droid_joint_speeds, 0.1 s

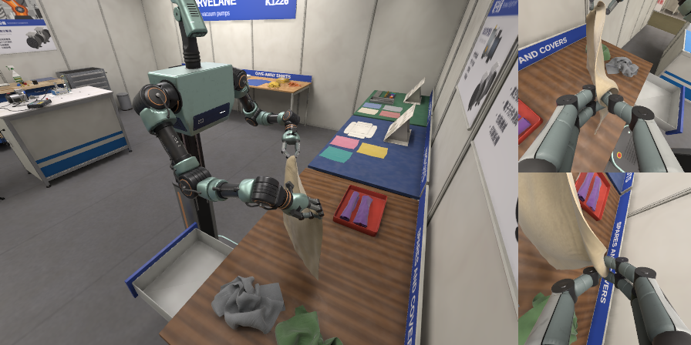R joints 32 6 80 45 -78 -30, 684 -132 1172, 48 62 -62, 62 26 74, 0, tips 0 -6 146, 12 4 146, -12 4 147. L joints -11 37 125 76 -63 52, 441 162 1171, 40 -75 -53, -85 -52 10, 0, tips 0 2 145, 12 -4 148, -12 -2 146. Torso joints 934. Base. Camera 844 -714 1716, -47 70 -55, 84 55 -2

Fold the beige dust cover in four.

[0.02, -0.01, -0.04, -0.02, 0.01, -0.01, 1.00, 0.000, 0.000, 0.000, 0.000, 0.000, 0.000, 0.000, 0.000, 0.000, 0.02, 0.00, -0.03, 0.02, -0.01, -0.02, 1.00, 0.000, 0.000, 0.000, 0.000, 0.000, 0.000, 0.000, 0.000, 0.000, 0.000, 0.017, 0.013, 0.00]
